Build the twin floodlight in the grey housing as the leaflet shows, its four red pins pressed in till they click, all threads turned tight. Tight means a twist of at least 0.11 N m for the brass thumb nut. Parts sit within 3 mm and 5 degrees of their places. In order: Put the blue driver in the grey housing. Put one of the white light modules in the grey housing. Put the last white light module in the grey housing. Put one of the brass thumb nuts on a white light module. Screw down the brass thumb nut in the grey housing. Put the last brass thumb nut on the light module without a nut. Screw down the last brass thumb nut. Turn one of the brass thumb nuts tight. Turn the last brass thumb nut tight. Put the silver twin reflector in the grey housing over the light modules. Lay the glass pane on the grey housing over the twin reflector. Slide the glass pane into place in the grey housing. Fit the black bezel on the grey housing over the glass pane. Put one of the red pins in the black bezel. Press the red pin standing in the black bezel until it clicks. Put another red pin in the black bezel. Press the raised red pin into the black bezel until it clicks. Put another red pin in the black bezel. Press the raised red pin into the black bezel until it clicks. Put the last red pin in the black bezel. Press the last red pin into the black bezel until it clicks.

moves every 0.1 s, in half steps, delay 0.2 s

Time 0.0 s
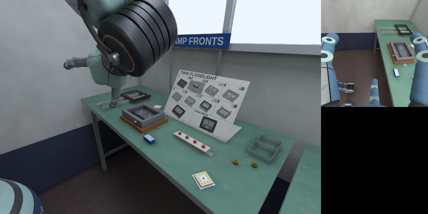C524 R461522351449536578584540537142t500418647i571541647m429541647e431439304

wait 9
R500502500t500501500i499500500m501500500
R499510498496494498500t500512500i490494500m510494500
R498522497492488493500
R499544498486478488500t500510499i491495499m509495499
R500562500478468482500t500507499i491495499m509495499
R508576501475458474500t500506500i490495500m510495500
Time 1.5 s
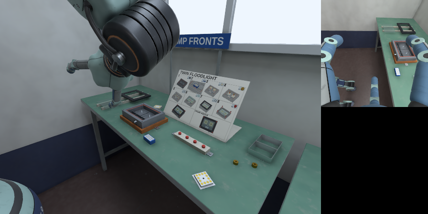C524 R460525351445541573583539540125t500429647i561535647m439535647e433440305

R515586503474450467500t500505500i490494500m510494500
R525584506476448463500t500506500i489494500m511494500
R534578511478446462500t500507500i490494500m510494500
R542572521482446461500t500508500i496497500m504497500
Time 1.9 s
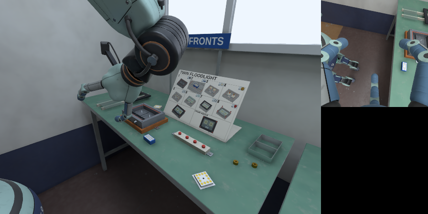C524 R462543350436564543573532560103t500437647i550529647m450529647e441444312

R547570531486444460500t500509500i497498500m503498500
R551566542491444459500t500509500m502499500
R554562552496446460500t500502500i492495499m508495499
R551558562498446461500t500518498i473485493m527485493
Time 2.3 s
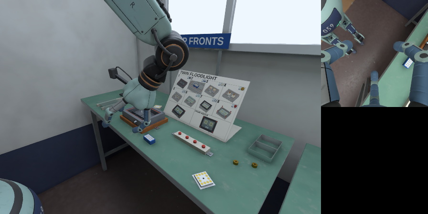C524 R471558353445582512554524581087t500446646i543525647m457525647e446449320

R546556568500448464500t500508499i491495499m509495499
R539552576504450466500t500499500i508505501m492505501
R533550581507454469500i516509503m484509503
R524548583507460474500
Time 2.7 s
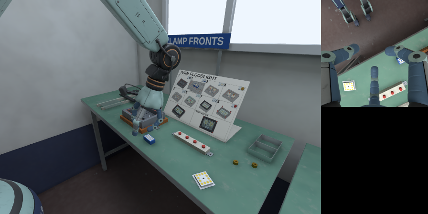C524 R484573367472596491518514597053t500459646i527516644m473516644e449457335

R514544583508466478500
R501542583512476483500
R492538580513484487500
R489532567513488490500
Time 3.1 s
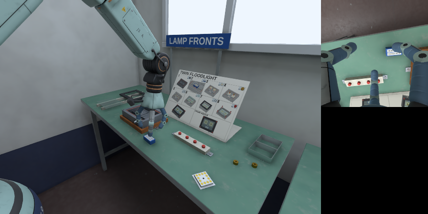C524 R490583385493599491491509599079t500452646i541524646m459524646e449464346

R489526554511492494500
R491518537508494497500
R494512525506496498500
hold
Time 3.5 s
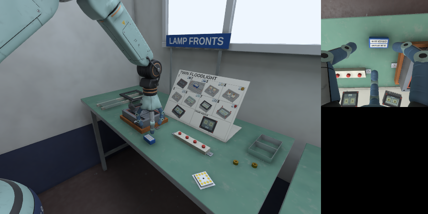C524 R488590398499600497483502599080t500452646i541524646m459524646e448468351

R498502501
R500500500
hold
R500502500
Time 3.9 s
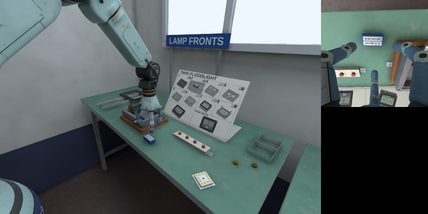C524 R487591402500600500482500598080t500452646i541524646m459524646e448469353

R502512499
R503526498500502500500
R508542497499504498500
R510552497500504497500
R506548498
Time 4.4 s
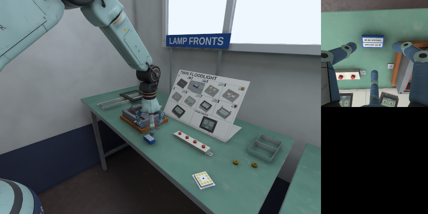C524 R488597401500600500483500599080t500452646i541524646m459524646e450472354

R502538499500502500500
R500528500
R500520500
hold
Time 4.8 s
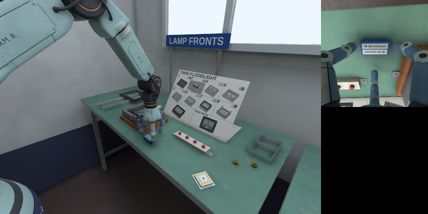C524 R489606401500600499485501599080t500452646i541524646m459524646e452477357

hold
R500500500
hold
Rt500506500i495497500m505497500
Rt500512500i490494500m510494500
Rt500512500i490494500m510494500
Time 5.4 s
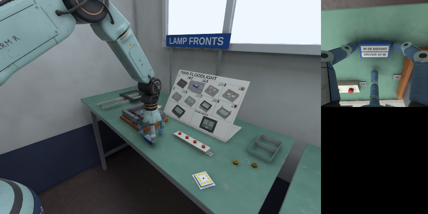C524 R489607401501600500485500599079t500452646i541524646m459524646e452478357

Rt500512500i490494500m510494500
Rt500501500i499499500m504498500
Rt500506498i492493497m506497498
Rt500512496i484487494m512493495
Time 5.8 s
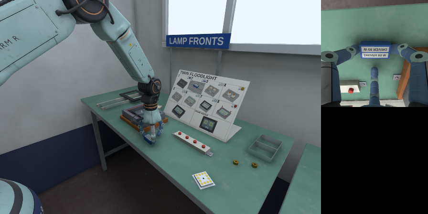C524 R489607401501600500485500599061t500462647i535522647m469518646e452478357

Rt500518494i479484492m517490493
Rm512493495
Rt500519495i482480493m508495497
Ri484478493m503498499
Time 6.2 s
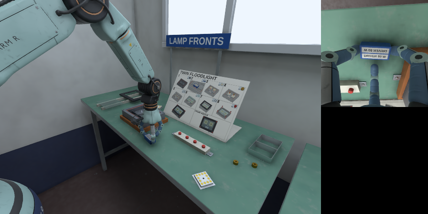C524 R489607401501600500485500599047t500463646i530524646m484510641e452478357

Ri485477493
hold
R500498500i486476493m500500501
R500494500
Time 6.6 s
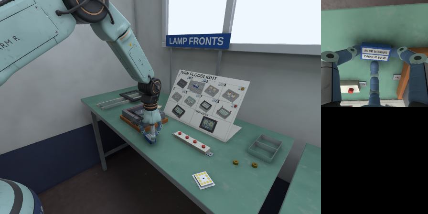C524 R489607401501600500485500599043t500464646i529525646m488507639e452478357

R500488500i486475492
R500478500
R498466501
R497448505
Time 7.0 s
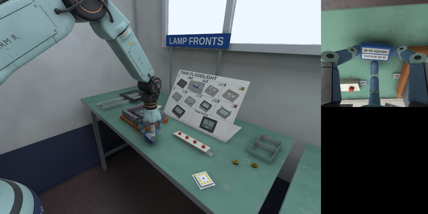C524 R489604401501600500485500599044t500463647i530524646m488507640e452476357

R493436513i486475492
R485428532500498500500
R474430554500496500500
R464444574500496500500
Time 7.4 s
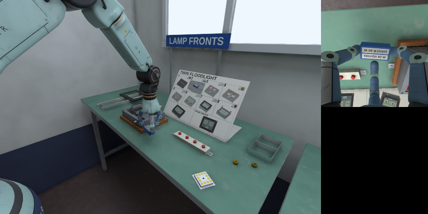C524 R487591405501600500484500599044t500463647i531523646m488507640e447470354

R457464585500496500500
R454484590501496502500
R455496591501496502500i486475492
R456508590
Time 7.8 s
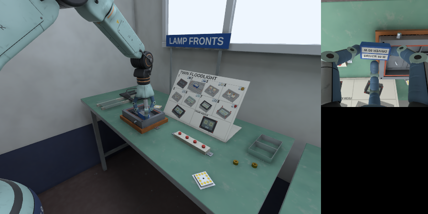C524 R479582422501600500481500598044t500463647i531523646m488507640e441471360

R459516583500498500500
R466522567
R475524553
R486524531i486475492
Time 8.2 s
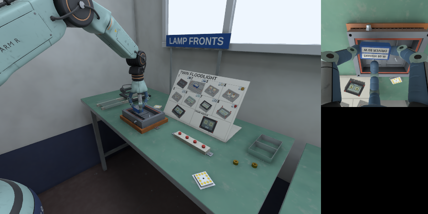C524 R470585440501600499479501598044t500463647i532522646m488507640e437482370

R494520515
R497510505
R498502501
hold
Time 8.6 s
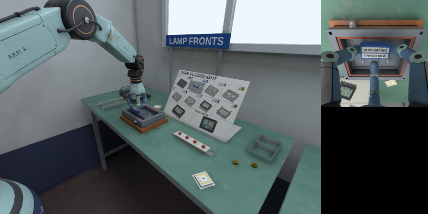C524 R468589444501600499480501598045t500463647i533521647m488507640e437487373

hold
R503508500502498499500
R504516502
R501522502502498499500
R501522502
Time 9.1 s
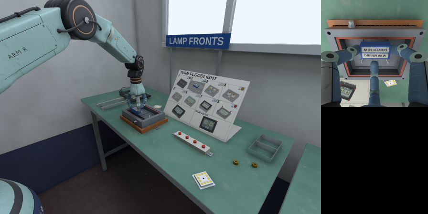C524 R468590444501600500479500598045t500463647i534521647m488507640e437488374

R501518502500500497500
R501512502
R500506500500500500500
hold
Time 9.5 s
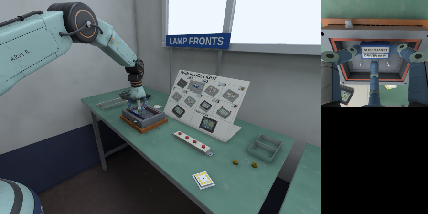C524 R469595445503600501478500598045t500463647i534521647m488507640e437490375

hold
hold
R496500498
R495500497498500501500
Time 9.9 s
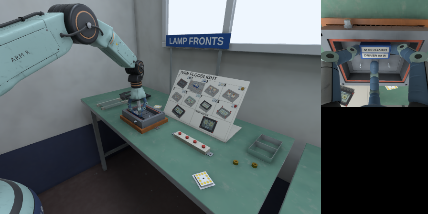C524 R469595445502600501478500598045t500463647i534521647m488507640e437490375

R496504498
R499510498
R499514498
R500514500
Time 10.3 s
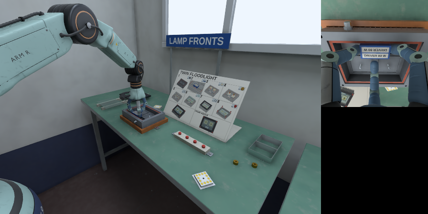C524 R468596444502600500478500598045t500463647i534521647m488507640e437490375

R500512500
R499510498
hold
hold
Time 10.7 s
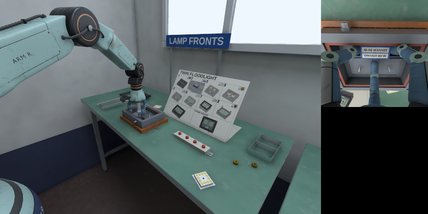C524 R468599444501600500479500598045t500463647i533522647m488507640e437492375

R499504498
hold
Rt499515496i485484495
Rt500505499i496494499
Rt500499500i501500500m499501500
Rt500497500i504501500m497502500
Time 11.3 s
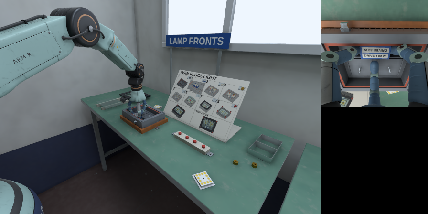C524 R468599444501600500479500598045t500463647i533522647m488507640e438492375

Rt500495500i505502500m495503501
Rt500492499i510502500m481511504
Rt500494500i511501500m480512505
Rt500497500i512501500m482510504
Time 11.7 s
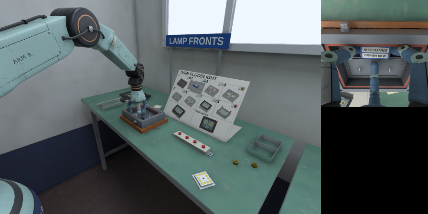C524 R468599444501600500478500598052t500458647i534525646m484509641e438492375

Rt500498500i511500500m490506502
Ri512499500m495503501
Rt500497500i514500500m495503501
R498500501t500497500i515500499
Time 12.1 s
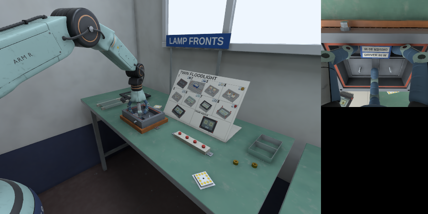C524 R469599444501600500479500598072t500455646i537526646m464521646e438492375

R501496504t500497500i516500499
R500488503t500501500i516499499
R497478500i513498500
R499468498
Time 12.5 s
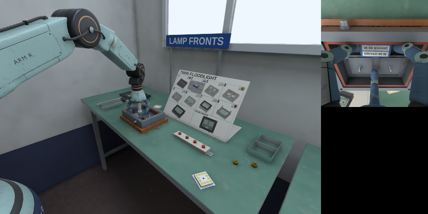C524 R469598445501600500479500598081t500452646i544527646m460523647e438492375

R499460498498500501500t500501500i507497500
R497462500i505497500
R497474500i493499500
R500486500i487499500
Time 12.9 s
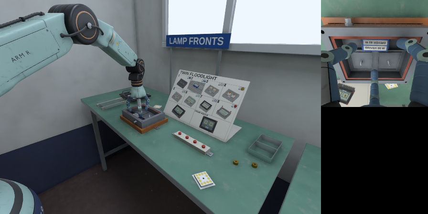C524 R469591445501600500479500598085t500453646i554525646m460523647e437489374

Ri488499500
Ri492499500
hold
R500496500
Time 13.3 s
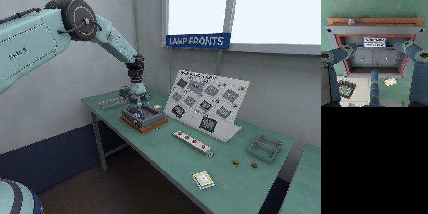C524 R469589445501600500479501598078t500454646i542524646m460523647e437488374

R500478500
R500456500
R500426500
R500400500
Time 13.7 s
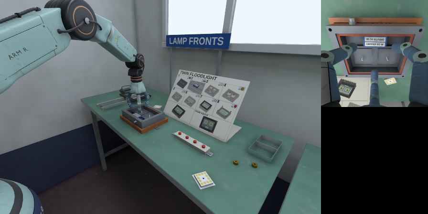C524 R469585445501600500479501598077t500454646i540523646m460523647e436485373

R500390500
R500394500
R500418500
R501442502
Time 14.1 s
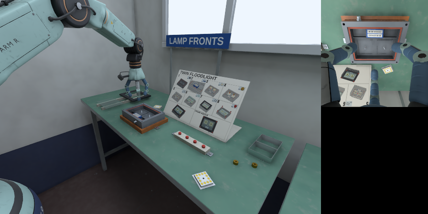C524 R469564445501600500479500598076t500454646i540523646m460523647e434477368

R501470502
hold
hold
hold
